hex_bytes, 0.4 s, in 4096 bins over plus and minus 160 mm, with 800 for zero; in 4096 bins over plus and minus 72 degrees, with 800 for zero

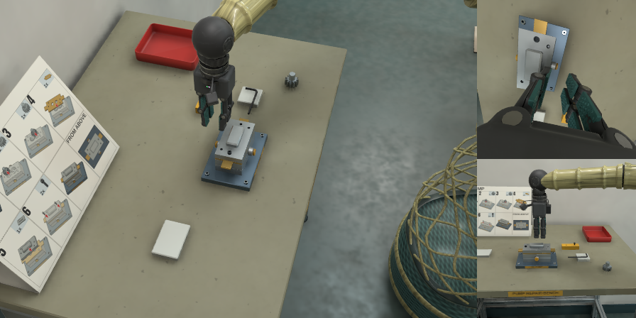R -51 1008 993, 0 100 1, -94 0 34, 30. Camera 1132, 0 76 65, 100 0 0

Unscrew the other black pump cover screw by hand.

B6B5E67528007FEA05BB4
